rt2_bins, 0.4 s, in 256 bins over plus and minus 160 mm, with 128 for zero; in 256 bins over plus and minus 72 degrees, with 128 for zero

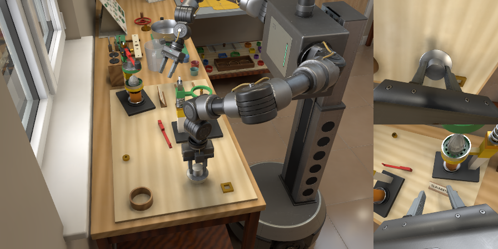R 568 -253 167, 47 33 -82, 57 -82 0, 53. L 521 305 72, 0 0 -100, -100 0 0, 41. Base. Camera 701 1213 1046, -12 -76 -63, -99 17 -2

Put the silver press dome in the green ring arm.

0 128 128 128 128 128 128 133 116 80 196 128 128 123 174 128 128 128
